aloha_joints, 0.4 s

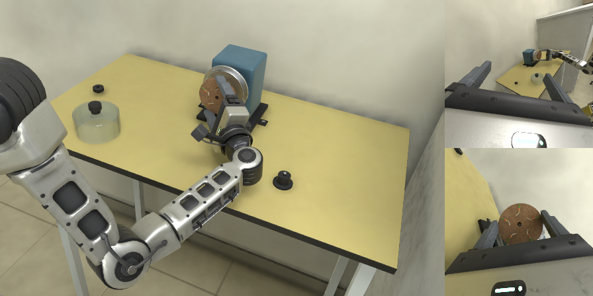R joints -5 23 45 90 115 -65 19, 434 -466 966, 90 40 16, -7 -22 97, 88. L joints 32 31 26 132 -74 87 -34, 347 189 1221, 40 -91 -7, -84 -33 -43, 110. Torso joints 404. Camera -350 -518 1436, 79 3 -61, 9 -99 7
[0.559, 0.538, 0.461, 2.297, -1.296, 1.520, -0.590, 1.00, -0.095, 0.409, 0.791, 1.570, 2.008, -1.129, 0.334, 0.80, 0.404]

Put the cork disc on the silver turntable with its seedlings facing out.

[0.559, 0.538, 0.462, 2.297, -1.296, 1.520, -0.590, 1.00, -0.057, 0.423, 0.773, 1.526, 2.005, -1.128, 0.321, 0.71, 0.404]
